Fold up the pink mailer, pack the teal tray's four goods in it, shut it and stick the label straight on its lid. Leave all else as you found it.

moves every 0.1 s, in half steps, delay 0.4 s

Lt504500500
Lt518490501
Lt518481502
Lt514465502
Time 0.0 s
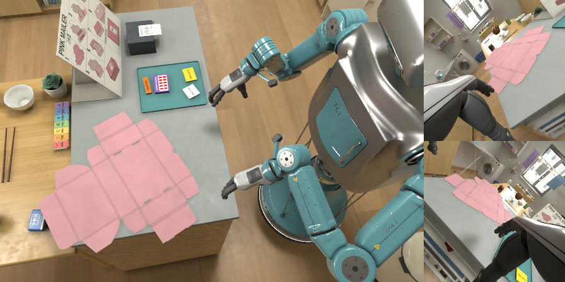C563 R523737413500600500404500472096t515488623i521606624m504606625e579743454 L531735331500600500596500528096t515512623i521394624m504394625e586699272

Lt508464499
Lt505462494
Lt504463488
Lt502465483
Lt500468479
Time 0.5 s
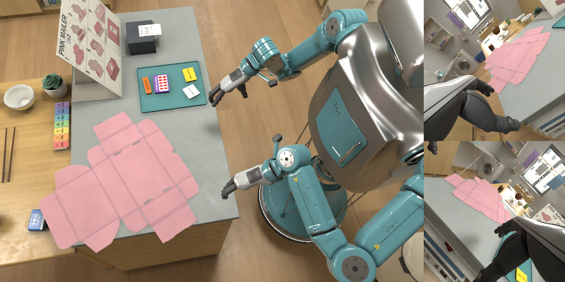C563 R523737413500600500404500472096t515488623i521606624m504606625e580743454 L531735331500600500596500528078t534487626i521394624m504394625e586699272

Lt498472475
Lt497480478
Lt499489485
Lt507494489
Rt504500500 Lt509497492
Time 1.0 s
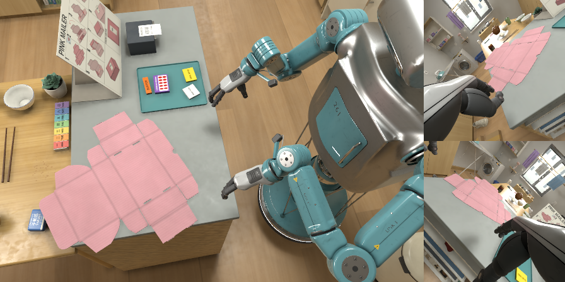C563 R523737413500600500404500472096t515488623i521606624m504606625e579743454 L531735331500600500596500528023t539433605i521394624m504394625e586699272

Rt519510501 Lt509497492
Rt518519502 Lt508497491
Rt514535502 Lt506497492
Rt508536499 Lt504497494
Rt505538494 Lt502498497
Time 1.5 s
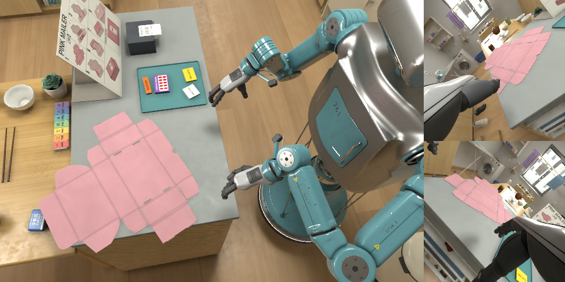C563 R523737413500600500404500472096t518488623i521606624m504606625e579743454 L531735331500600500596500528006t545416582i521394624m504394625e586699272

Rt504537488 Lt501499498
Rt502535484
Rt500532479
Rt498528475
Rt497520477
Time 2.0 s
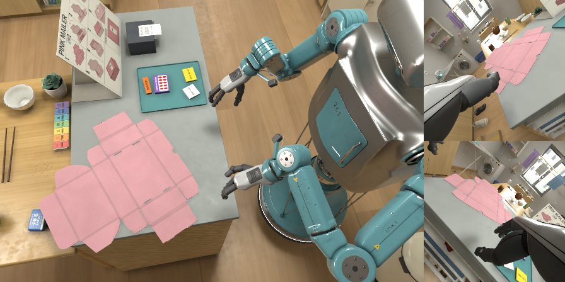C563 R523737413500600500404500472055t538536623i521606624m504606625e579743454 L531735331500600500596500528002t553411573i521394624m504394625e586699272

Rt499511484
Rt507506489
Rt509503493 Lt500500499
Rt509503493 B505500497
Rt508503492 B518500488
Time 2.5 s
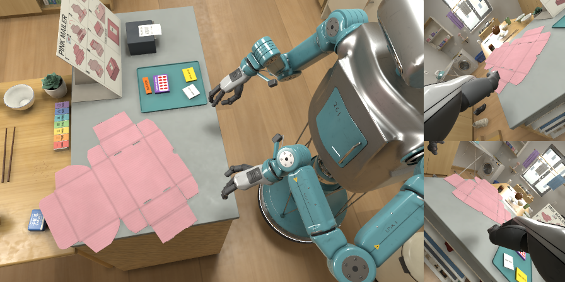C563 R523737413500600500404500472011t538580590i521606624m504606625e579743454 L531735331500600500596500528002t553411572i521394624m504394625e586699272

Rt506503492 B534500478
Rt504503494 Lt499500499 B544500472
Rt502502496 B545500472
B537500477
Rt501501498 Lt499500500 B521500486
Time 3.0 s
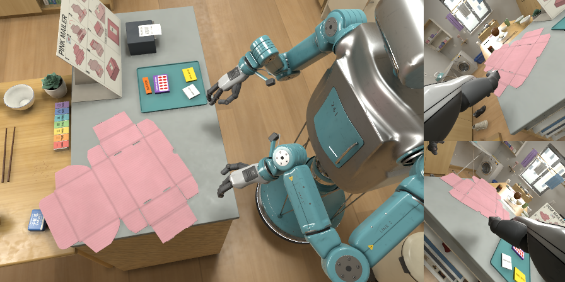C563 R520737414500600500403500474005t550586578i521606624m504606625e578743454 L526735332500600500597500525002t553411571i521394624m504394625e581699272

hold
Lt502499501
hold
hold
hold
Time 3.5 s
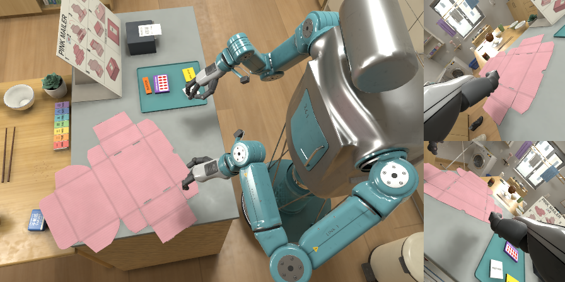C563 R503738419501600500402501482002t553589572i521606624m504606625e564743454 L502735337501600500598499517002t552411570i521394624m504394625e551699272

Rt499500499
hold
hold
hold
Rt499500500
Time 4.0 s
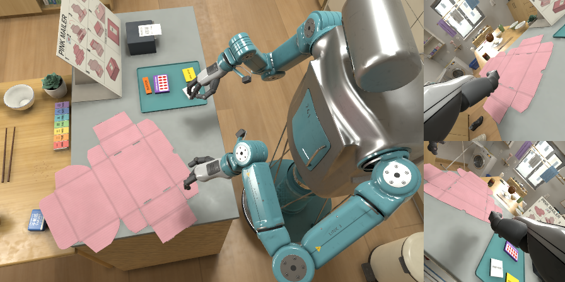C563 R504737419500600500402500482002t554589571i521606624m504606625e565743454 L504735337500600500598500517001t554410571i521394624m504394625e552699272

hold
Rt501500500 L494498496500498500500
L476494487498494501500
L452486476496486502500
L430480462494480501500
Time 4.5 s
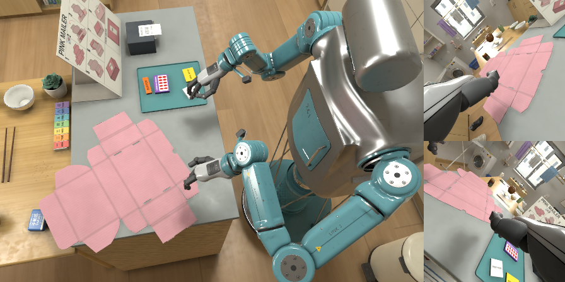C563 R504737419500600500402500482002t552589571i521606624m504606625e565743454 L504735337500600500598500517001t554410571i521394624m504394625e552699272

L417472448494474501500
L414464438494470501500
L418460432496470500500
L428462434497472499500
L441466439497474499500
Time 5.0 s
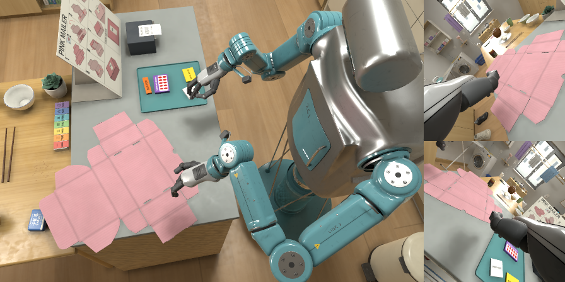C563 R504737419500600500402500482002t553589571i521606624m504606625e565743454 L492732330500600497596501529001t554410571i521394624m504394625e550696274

L455470450497478499500
L471478465499484498500
L485490482
hold
L499500498
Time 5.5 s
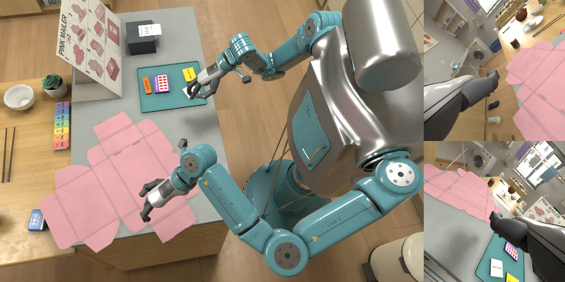C563 R504737419500600500402500482002t554589571i521606624m504606625e565743454 L473722313503600494585500553001t554410571i521394624m504394625e545689278

hold
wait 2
R494500496500498500500
R483500488500492500500
R468502477500486500500
R455502468501482502500e463486501 L500500500
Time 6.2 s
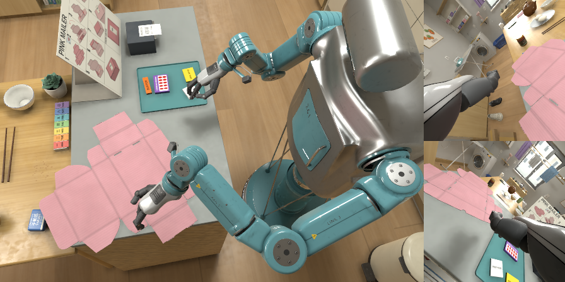C563 R504737419500600500402500482002t554589571i521606624m504606625e565743454 L470720310504600494582500557001t554410571i521394624m504394625e544687280

R444502460501478502500e453478504
R435502455501474502500e447474500 Lt499500500
R427500450499472503500e442468498
R418498452499472503500e436460499
R413496454500472504500e434454500 Lt499501499
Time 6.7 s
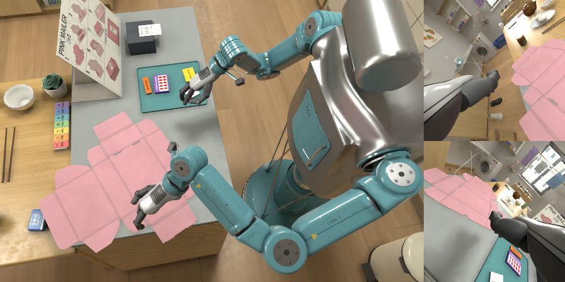C563 R498738414500600500404500473002t554589571i521606624m504606625e559741453 L470720310504600494582500557001t554410571i521394624m504394625e544687280

R411494459500474504500e434448500
R408490467500478504500e436440501
R407484479498484505500e439436501 Lt501500500
R408480491496488506500e446434503
R408476505497494508500e452434505
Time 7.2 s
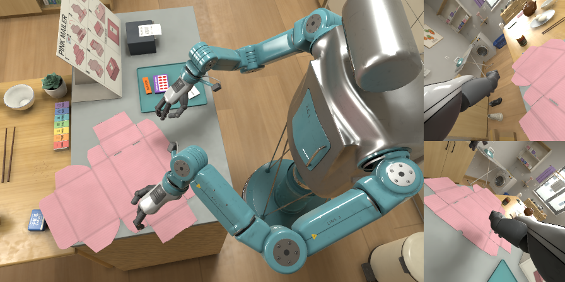C563 R476737401498600501414499448002t554589571i521606624m504606625e543731453 L470720310504600494582500557001t553411571i521394624m504394625e544687280

R411470517498498510500t499500500e459434506
R418468527496502511500e466438507
R425466532496504511500e472442506
R434466534495506509500t499499500e478448506
R445470534497506508500e485458505
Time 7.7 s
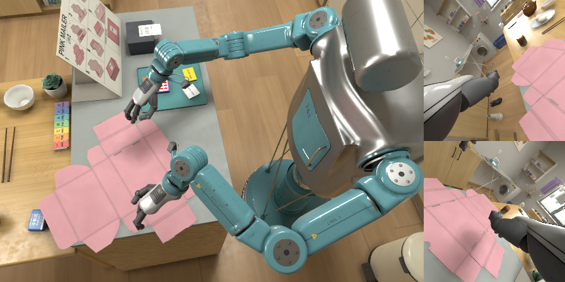C563 R451733398494600500421496439002t554589571i521606624m504606625e527714452 L470720310504600494582500557001t554411570i521394624m504394625e544687280

R459474530499506507500t501500500e489468505
R472482521499504507500e494480505
R485490511
R495496504
R500498500500502500500
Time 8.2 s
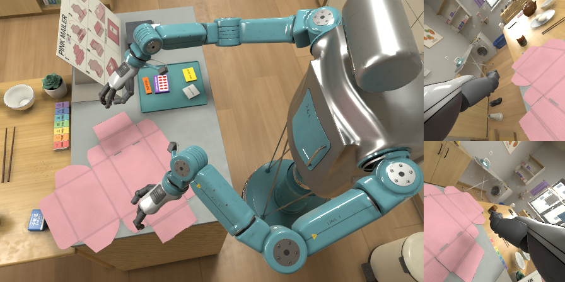C563 R434725405488599498420489442002t552589570i521606624m504606625e520699453 L470720310504600494582500557001t554411570i521394624m504394625e544687280

R500500500
hold
R500504500 L500502500
R500514500e498518496 L500514500e498532505
R499530498e496540495 L500530500e496562511
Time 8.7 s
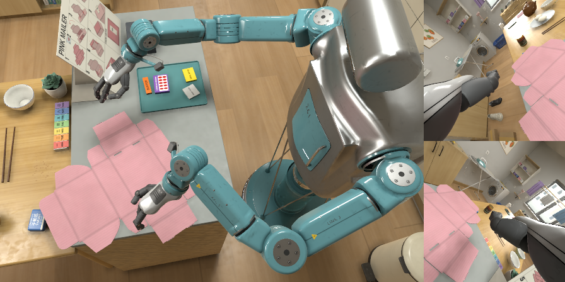C563 R430722408485599498419486444002t554589571i521606624m504606625e519696454 L470720310504600494582500557001t554411570i521394624m504394625e544687280

R497546499e496556495 L498546501e493578510
R497554499e496562495 L497552499e493582510
R500548500e495558498 L500548500e493574508
R500540500e494552501 L500542500e492564506
R501540502e493550503 L500540500e491558504
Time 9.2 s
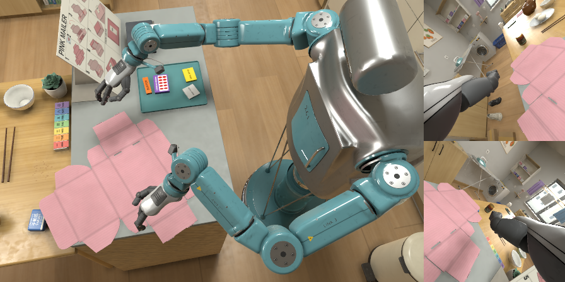C563 R430727408485599498418486444002t554589571i521606624m504606625e519700453 L470725310504600494582500557001t554411570i521394624m504394625e544693281

R500540500499500498500e493550503 L500540500e492560506
R500540500e492550502 L500540500e490560507
R500538500e492550502 L498538501e490558507
R500536500e493550503 L500536500e489556505
R500536500e491550504 L500538500t499500500e490560507
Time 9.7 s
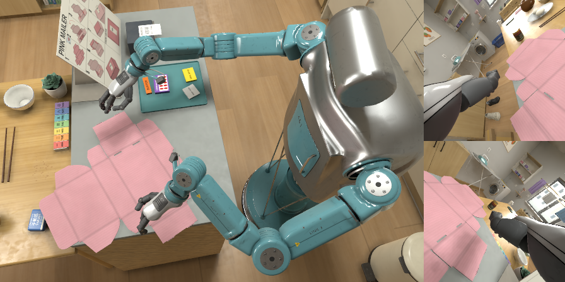C563 R430740408485599498418486444002t554589571i521606624m504606625e518716453 L470737310504600494582500557001t554411570i521394624m504394625e542712282

R500538500e493554503 L502540499e490566511
R500532500501500502500e491552504 L501532502e487564515
R503518501e490542502 L503518501t499500500e487552515
R503502501e494522501 L502504499e491526509
Lt501500500
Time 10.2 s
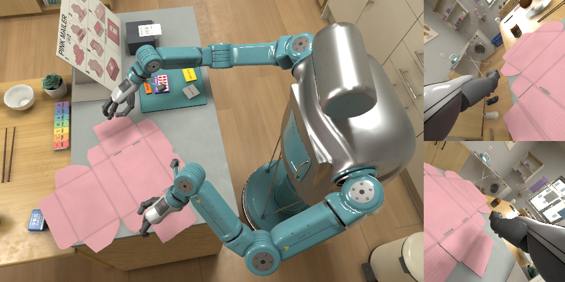C563 R430750408485599498418487444002t554589571i521606624m504606625e516729454 L470748310504600494582500557001t553411570i521394624m504394625e540728284

R500498500
hold
hold
R478520486497500503500 L500532504
R459536473494500507500 L497560508500498500500
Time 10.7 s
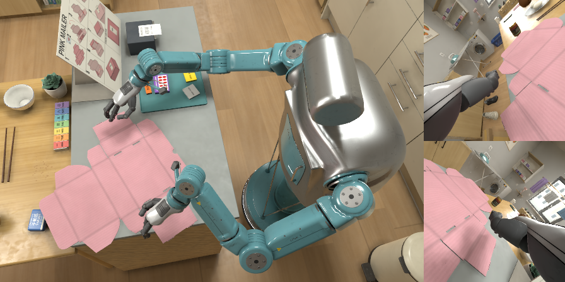C563 R431752408484599498418486444002t554589571i521606624m504606625e514738455 L470750310504600494582500557001t553411570i521394624m504394625e537739286

R450544463495500509500 L497570508
R451542465493500510500 L499562507
R452542467493500510500t499500500 L502552504
R455542470493500510500 L501542502
R465540476495500509500 L501524502
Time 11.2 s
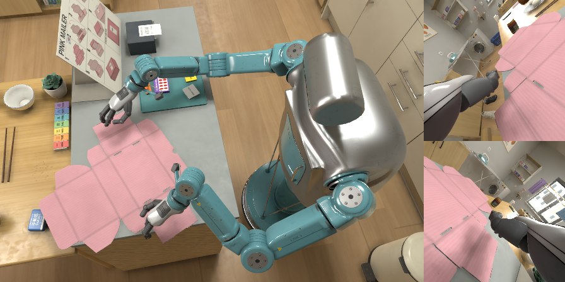C563 R425757404482598495419482444002t554589571i521606624m504606625e513738451 L470759311504600494582500557001t553411570i521394624m504394625e539742287

R475538483497500508500t499499500
R485538491 Li501502501
R493534494t502500500 Li502503501
R497522499 Li503505502
Li503506502
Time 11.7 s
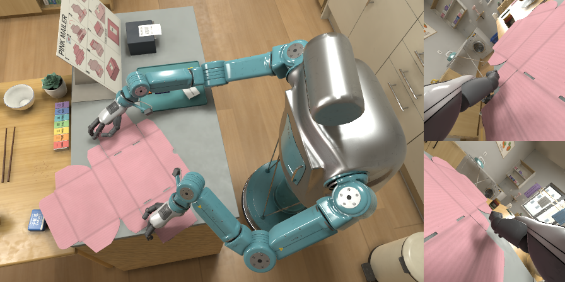C563 R414768397475596490421474445002t553589571i521606624m504606625e510738440 L470768312504600494582501557002t554411570i520393624m504394625e543748287

Rm500498501 Li503507502
Rm500497501 Li502508503
R503510501i500499500m500496502 L502506504i501508503
R515508500m501495502 L509506509i500508503
R532504498i500498501 L519506513i499510503
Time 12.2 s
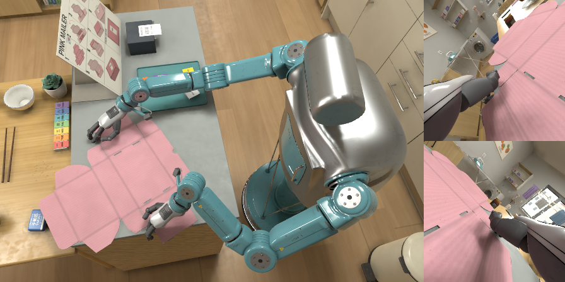C563 R412772396472595489421471445003t554589571i521606624m504607625e511739438 L470768311503600494582501558002t554411570i522393624m504394625e543748287

R555502495504504494500i500496502m502492502 L532506507501506497500i499508502
R569502493503508492500i500492503m502492501 L539506498501508497500i498506502
R570504494505508491500i500491503m501492500 L538508491502508495500i498501500
R562506500505508491500i501495501m500494498 L537508490502508495500i498493498e522506472
R558506502505508491500i501500500m499498498 L534508489502508495500i499489496
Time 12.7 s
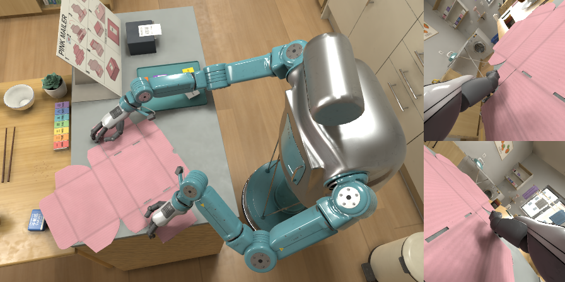C563 R416772395472595490421471446002t555589571i521606624m504607626e513742440 L472768313502600494582502557000t554411570i522397625m504394625e543749287

R559506504505508491500i502507498m499503498 L534506489500508496500i501490496
R559506504505508491500i502513495m498509499 L532500488501508497500i502493497
R558504502505508491500i502513495m498509500 L532498488501508497500i502501500
R558500502503508492500i501510495m499504501 L532500488499508498500t499500500i501502501
R558498502503508492500i500504498m500500503 L531500490500508500500i500501501
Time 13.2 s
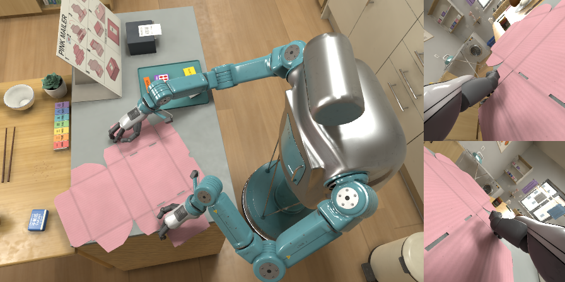C563 R433771395475597494416476452000t555589571i521601626m504601624e521751448 L482769311503600494586501551002t554411570i519393624m504394625e549751281

R558498502503508492500i499496502m502493504 L531500490500508500500
R557500500504508494500i499493503m503486505 L531500490500508500500
R555502501504508494500i499491503m504482503 L533502489499508498500t501500500
R556502503503508492500i499489504 L531500490499508498500
R556504516504508489500i499489504 L529500496502508499500
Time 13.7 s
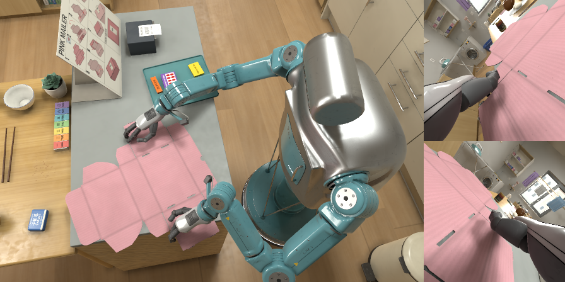C563 R448771395480598498411482458009t555589571i522613621m503614625e527756452 L490769308503600494590500544001t553410570i521394624m504394625e556753275

R555506528504508489500 L527500501502508499500
R554508526503508488500t499500500i500496501 L526500504501508497500
R555508519504508485500i501504499e512502517 L526498504500508496500
R557506514506508484500i501512496 L528498503500508496500
R557506514506508484500t499500500i502514495 L528498503502508495500
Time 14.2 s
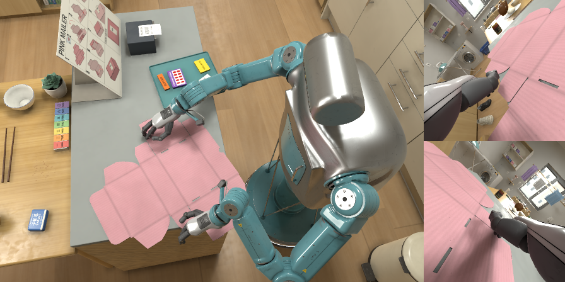C563 R463769397484599501408485464000t555589571i521600626m507603627e532760455 L499769306502600494593500537001t553410570i521394624m504394625e563754269

R557506514506508484500i501514494 L526498504502508495500
R557506514504508485500i500502499 L527498505500508496500
R556506512504508485500t499500500i499496502 L527500505500508496500e509490485
R556506512504508485500i499494502 L527500505502508495500e508486479
R556506512504508485500i500497501 L527498505502508495500e507484481
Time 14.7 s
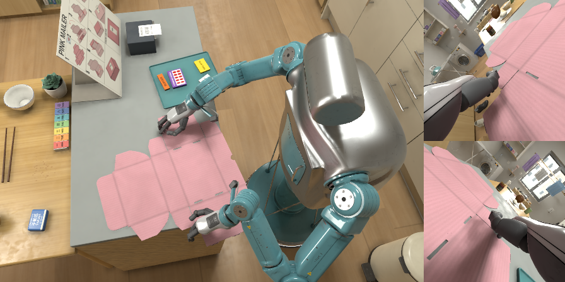C563 R477768402491600505405493471002t553589570i522610622m507602627e536761459 L506768307505600495596497529001t554410570i521394624m504394625e567754267

R556504512504508485500t502500500e502500504 L525498506500508496500e506486484
R551504510504506485500i500499500e486476526 L522498505501506497500e506486484
R542506509502506486500e474456545 L520498504501506497500e504486485
R530506508503504488500e478458539 L512498503501504497500e503486488
R522508505502504490500i500498501e487472524 L508500503501502497500e499486489
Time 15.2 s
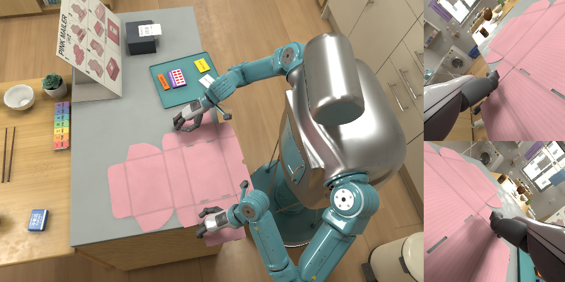C563 R492767405500600507402501478000t552589570i521606624m506603627e538763460 L514768308509599495597493522001t554411570i521394624m504394625e569752263

R514508502500502491500e494486511 L505500502
hold
Ri500501500
hold
hold
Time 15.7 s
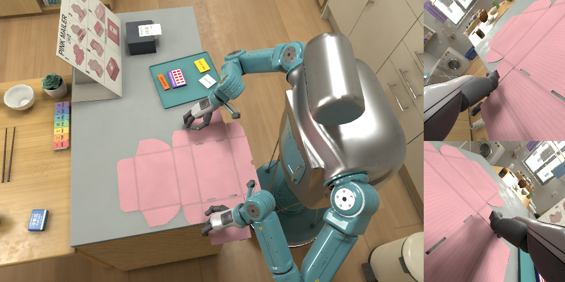C563 R500766407505600508402506483000t554589571i521605624m507603627e534755468 L518768309510599495598491518001t554411570i521394624m504394625e570748259

R503500501i500501500e504494498 L500490500e504498505
R503484501e509480496 L500474500e508490514
R503464501501500497500e515468493 L500458500e512478517
R500448500e512462488 L503448501e510468517
R499444498e508458488 L500446500499500503500t499500500e507464516
R500450500e511460491 L500452500e508464514
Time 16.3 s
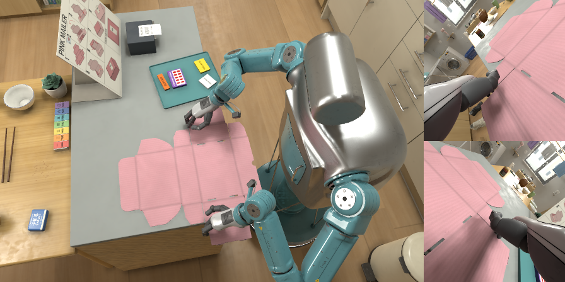C563 R501765407507599508402509483000t554589571i521605624m507598628e534753468 L518766309511599495598490518001t554411570i521394624m504394625e570748259

R500456500500500500500e514464492 L500456500500502500500e510464513
R500460500e516466491 L500460500t499501500e510466513
R498462501e515464493 L500462500e510466513
R498464501e515466493 L500464500t501500500e511468515
R499472498e519470493 L498472501e516472515
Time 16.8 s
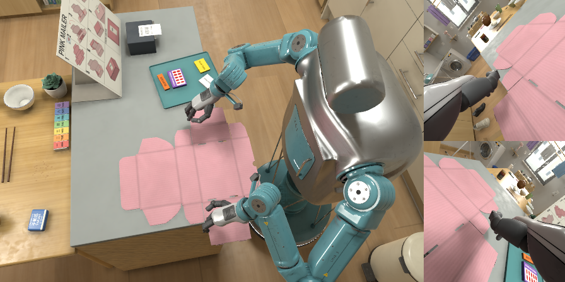C563 R501752407508599509402509483000t554589571i521605625m507595628e537743466 L518752309510599495598492518001t553411570i521394624m504394625e573740263

R499486498e519482493 L497486499499500498500e515484513
R500498500499500498500e511496495 L499498498e509498509
L500502500
Rt499500500
hold
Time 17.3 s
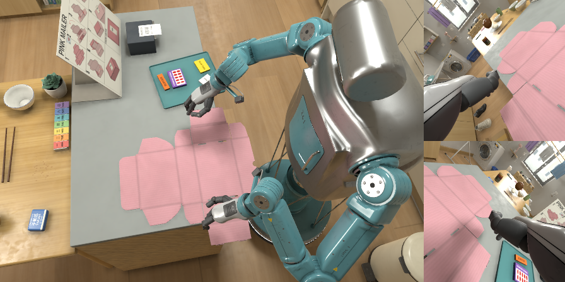C563 R501743407508599509402509483000t554589571i521605625m507595628e541734463 L518743309510599495598491518002t553411570i521394624m504394625e576731267

hold
Rt499500500 B494499500
B480498499
B467498498
R507496501501500502500t499499499 B462497498
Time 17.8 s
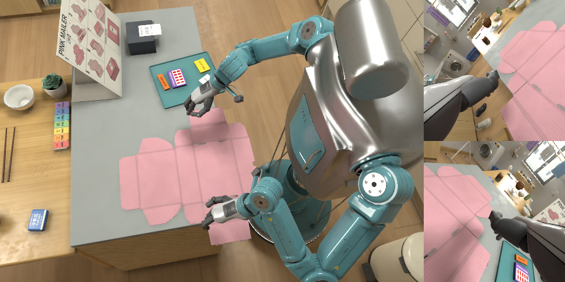C563 R501743407509599508402510483000t554589570i521605625m507595628e543734463 L518743309511599494598490518001t554411570i521394624m504394625e577731268

B468497499
Rt501500500 B483499499
Rt502501501
hold
hold
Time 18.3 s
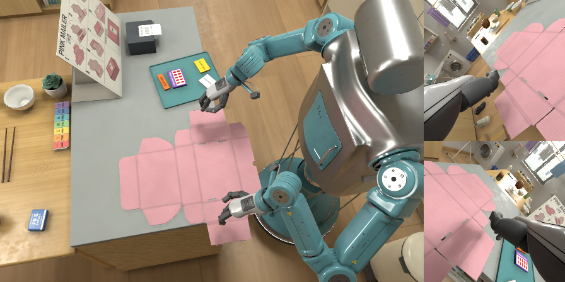C563 R516743411508599509402509483000t552589570i521605625m507595628e555734466 L532743313510599494598491517001t554411570i521394624m504394625e588731272

hold
hold
hold
R503506531496474502500t510490509i500487501m497494497e524472572
R510512566494448501500t514469528i500492501m497499497e560450631
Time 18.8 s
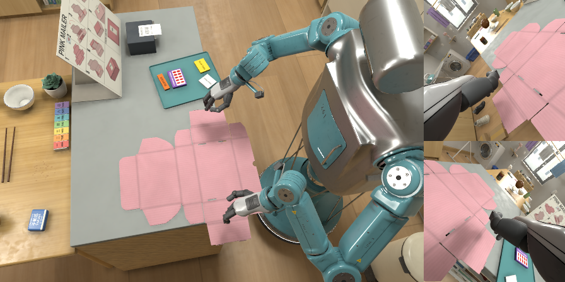C563 R517743412508599509402510483000t554590571i521605625m507595628e559734467 L533743314511599494598490517001t554411570i521394624m504394625e592731273

R515512581492438502500t500442546i500498500m498506498
R516512578490438502500t462416545i500509499m500515500
R513512576492436502500t451433528i500508499m500512500
R511512576492436502500t457454507i500505499e576414580
R511512576490438502500t480478496i500502499e563428555
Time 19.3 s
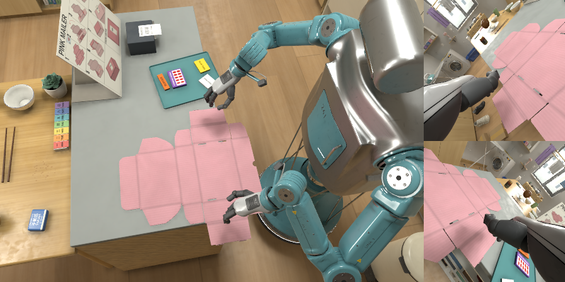C563 R518745420506600508409509460006t566573588i521595626m504592626e564729481 L533743314511599494598490517001t554411570i521394624m504394625e592731273

R510512575493440503500t492489497e545454532
R506516572495438502500e524480513
R505520568496436500500e501494502 Lt499500500
R503524565497436499500e483500497
R502524563500436500500e473504493
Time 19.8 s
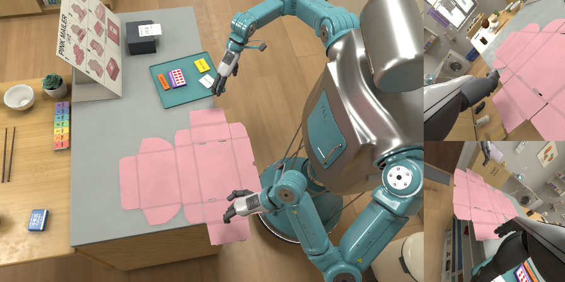C563 R522748438501600502441503419096t518493625i521605625m504606626e586709505 L534743314511599494598490517001t554411570i521394624m504394625e592731273

R502526563502436499500e466508487 Lt499501500
R501528561502436499500
R501532555502438499500 Lt502500500
R499540547500446500500
R498552529502466499500
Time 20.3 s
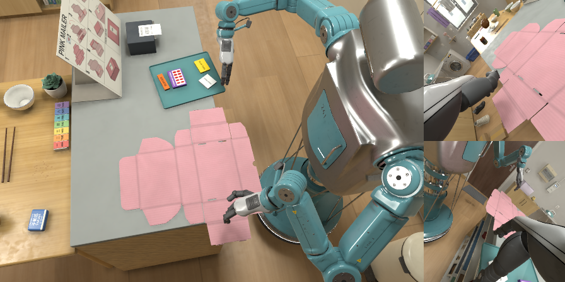C563 R522753458500600498500498400096t515488623i521601626m504606626e586707506 L534743314511599494598490517001t553410570i521394624m504394625e592731273

R498558514
R497540503502496499500
R498516501
hold
hold
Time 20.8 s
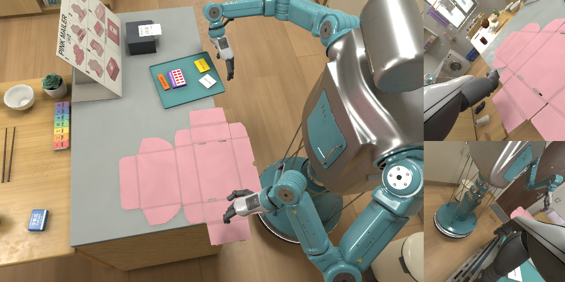C563 R522764470501600497542497409096t515488623i521601626m504606626e577712501 L534743314511599494598490517001t554411570i521394624m504394625e592731273

R489498494
R475498489
R470500483500502500500
R474500481500506500500
R476498480500508500500
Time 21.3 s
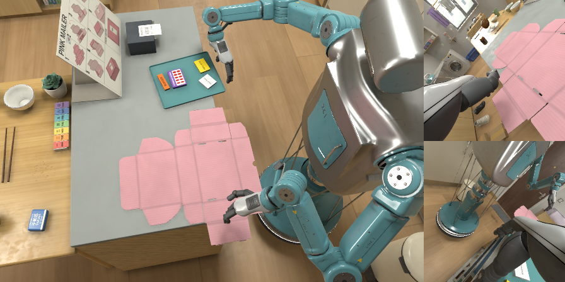C563 R522768470501600498543498410096t515488623i521601626m504606626e576714499 L534743314511599494598490517001t554411570i521394624m504394625e592731273

R477498478500508500500
R476500476500508500500
R477498478501508502500
R478498477501508502500
R478500477500508500500
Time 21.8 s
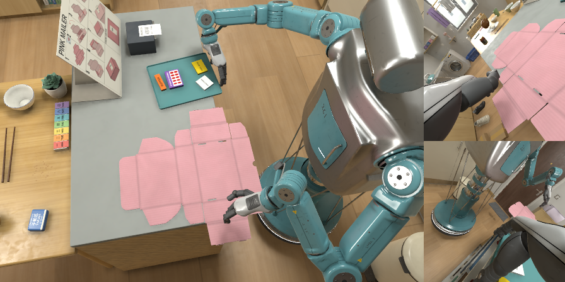C563 R515767466501600498539498408096t515488623i521601626m504606626e571717495 L534743314511599494598490517001t554411570i521394624m504394625e592731273

R476500476500508500500
R476500476500508500500
R477500478500510500500
R479500479500508500500
R485500487
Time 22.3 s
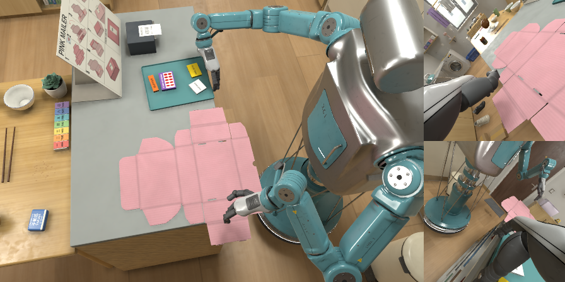C563 R508767459501600498532498405096t515488623i521601626m504606626e566719491 L534743314511599494598490517001t555411570i521394624m504394625e592731273

Lt499500500
hold
hold
R518470483498514501500 L461514487523498507500t513515515i500514502m500514500
R534442464496530500500 L423526476545496512500t513539535i500508501m500509500
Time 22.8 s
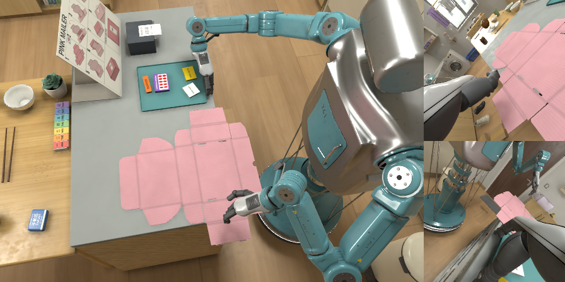C563 R503767455501600498526498404096t515488623i521601626m504606626e562720487 L534743314511599494598490517001t555411570i521394624m504394625e592731273

R537436446493546499500 L409532469556494516500t492568550i500500501m500500499
R531444433491556500500 L404532469557494518500t455581541i500492499m500490500
R526456422489560501500 L404534469555494519500t454564520i500493499
R525466410487558501500 L406534468555494519500t466539502m500496500
R523482397485556505500 L407536470557492518500t489519497
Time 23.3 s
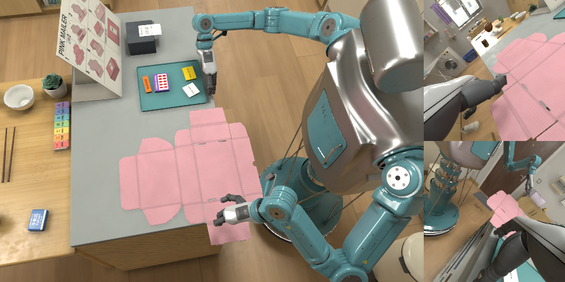C563 R507761451500600497516497401096t515488623i521601626m504606626e567720491 L526746312507599510598491517004t565423585i521404626m504403625e596732272

R523494391484556507500 L408536472556492521500t492508498
R524500384484554509500 L412538476554494522500
R524502384484552509500e517586426 L420538479552496522500
R519504401486544508500e515588414 L437532483543496522500
R515506423490536507500e516572416 L453526489532498518500
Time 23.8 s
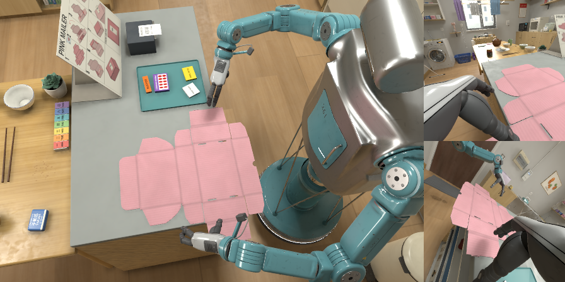C563 R514751426494599489460487409096t515488623i521601626m504606626e579722496 L498755305490578562598497519096t520511624i521395624m504394625e597737276

R513506432494530507500e519558417 L461522491527498516500
R514512425495532509500e527558400 L469522499522498514500
R518522404499538512500 L485526505512500508500
R522530389500542513500 L495524504
R524532384502544514500e530532369
